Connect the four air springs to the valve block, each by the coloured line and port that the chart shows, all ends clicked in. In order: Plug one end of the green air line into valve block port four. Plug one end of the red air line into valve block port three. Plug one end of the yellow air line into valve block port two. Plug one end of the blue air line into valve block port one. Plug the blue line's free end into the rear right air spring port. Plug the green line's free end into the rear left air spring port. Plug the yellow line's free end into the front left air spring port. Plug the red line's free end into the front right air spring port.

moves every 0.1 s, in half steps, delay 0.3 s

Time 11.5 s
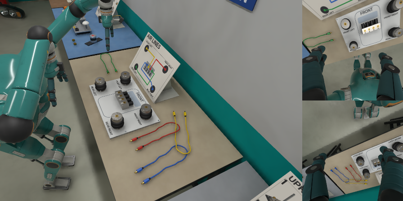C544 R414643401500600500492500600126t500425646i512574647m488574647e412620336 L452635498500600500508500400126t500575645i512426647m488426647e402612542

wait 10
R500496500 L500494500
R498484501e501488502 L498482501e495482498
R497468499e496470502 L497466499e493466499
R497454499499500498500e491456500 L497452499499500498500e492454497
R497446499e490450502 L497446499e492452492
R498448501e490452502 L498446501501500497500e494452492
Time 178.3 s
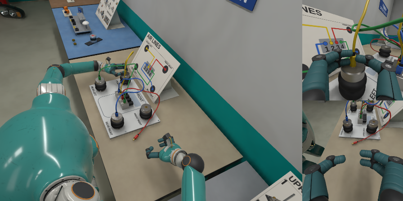C544 R516681365452557566581500559030t500476630i512523630m488523630e530654254 L472695513594488467467501406006t500514629i512492630m488489631e378676474

Lt500490494i500506496m500508495
Lt500502498i500493499m500496498
Lt500510501i500487500m500489499
Lt500511502i500485501m500488500
Lt500510502m500490501
Lt500504500m500496501
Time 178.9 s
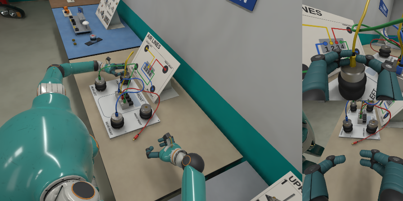C544 R516681365452557566581500559030t500476630i512523630m488523630e530654254 L472695513594487468467501405013t500516629i512488629m488485630e378676474

Lt500500499i500498500m500499500
hold
hold
R499500503498500501500 L498500501501500502500
R497496512490500502500 L487496506502500505500
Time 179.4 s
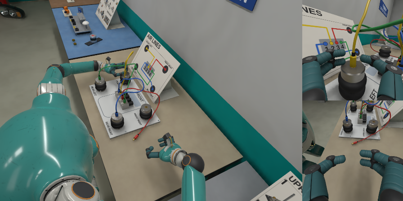C544 R516681365452557566581500559030t500476630i512523630m488523630e530654254 L472695513594487468467501405031t500524630i512477631m488477631e378676474

R493492523482502504500 L474490509503500507500
R488492532474504505500 L463484514503500512500
R486494537469508503500 L453482516505500515500
R482496543463516501500 L447478519506502519500
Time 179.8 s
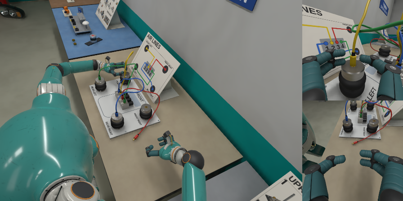C544 R515680368451561562581505558030t500476630i512523630m488523630e533653258 L469694514594491468468501405030t500524630i512477631m488477631e376673474

R477498547462520497500 L443476520506502519500e480448500
R476500550461524495500 L442474521506500519500
R475504548462530493500 L442474521508500518500
R474510544464534492500e509450586 L443462520514502516500
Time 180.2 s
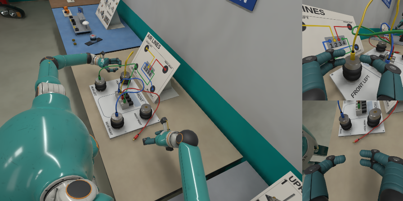C544 R511680376456575549586520546030t500476630i512523630m488523630e539647274 L458689518594505467467501406030t500524630i512477631m488477631e371662474

R472516545466536491500 L445450524522504515500
R472524545466538491500 L442448528534508509500
R472532545467540488500 L437454530537510505500
R472536545468542486500 L437474521511502510500
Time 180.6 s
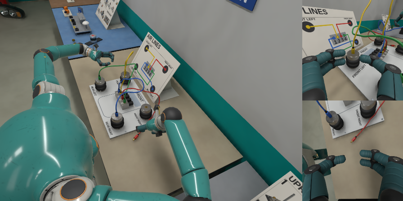C544 R506682386470589535595524519030t500476630i512523630m488523630e541637293 L445681523593520468466506406030t500524630i512477631m488477631e368649474

R469540544469542485500 L446496511482492514500
R468546542470542487500 L467506504473490512500
R472552541472540486500 L487508501478492510500
R478556534479536487500 L497504499487496506500
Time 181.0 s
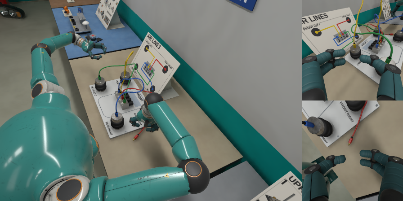C544 R500690395487597518597516484030t500476630i512523630m488523630e538631316 L432676527590530469464512407030t500524630i512477631m488477631e367644473

R483556525484528489500e468506566
R489552514489518494500
R492544508494510496500
R497526503
